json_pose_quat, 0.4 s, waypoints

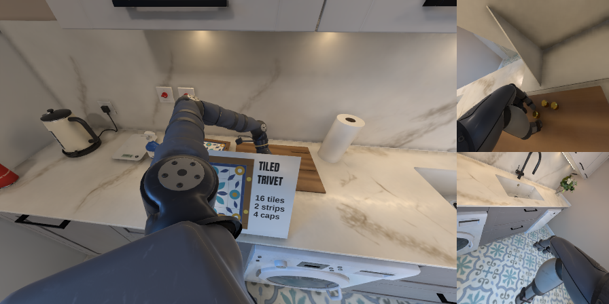R 425 -439 278, 0 0 -100, 100 0 0, 96, tips 15 -12 123, 21 106 124, 4 106 125, -13 107 122, -28 104 102. L 411 426 23, -1 0 -100, 3 100 0, 13, tips 15 -27 125, 15 -67 126, 7 -44 74, -10 -40 66, -21 -39 59. Base. Head 66 43. Camera 84 76 598, 30 67 -68, 91 -41 0
{"right": {"position": [0.425, -0.439, 0.278], "rotation": [0.000, -0.707, -0.707, 0.000], "gripper": 0.096, "thumb": [0.015, -0.012, 0.123], "index": [0.021, 0.106, 0.124], "middle": [0.004, 0.106, 0.125], "ring": [-0.013, 0.107, 0.122], "little": [-0.028, 0.104, 0.102]}, "left": {"position": [0.411, 0.426, 0.023], "rotation": [0.003, -0.017, -1.000, 0.001], "gripper": 0.013, "thumb": [0.015, -0.027, 0.125], "index": [0.015, -0.067, 0.126], "middle": [0.007, -0.044, 0.074], "ring": [-0.010, -0.040, 0.066], "little": [-0.021, -0.039, 0.059]}, "base": [0.000, 0.000, 0.000], "head": [1.150, 0.752]}

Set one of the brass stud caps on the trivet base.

{"right": {"position": [0.425, -0.438, 0.278]}, "left": {"gripper": 0.003, "thumb": [0.015, -0.034, 0.125], "index": [0.016, -0.059, 0.126], "middle": [0.007, -0.043, 0.074]}}
